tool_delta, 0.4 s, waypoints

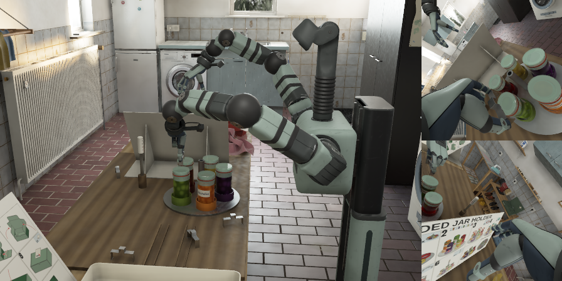R -73 379 1775, 0 100 0, -94 0 -34, 81, tips 13 -10 103, 18 89 104, 3 90 105, -11 90 102. L -100 513 1404, 0 100 -1, -1 -1 -100, 40, tips 12 -5 105, 13 -76 105, 5 -38 53, -8 -36 47. Base. Camera 720, 0 31 95, 100 0 0

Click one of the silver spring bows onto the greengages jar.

R501500500500500500500t500500500i500500500 L496474518500500511485t502468494i503534495m500500500r500500500 B500500500
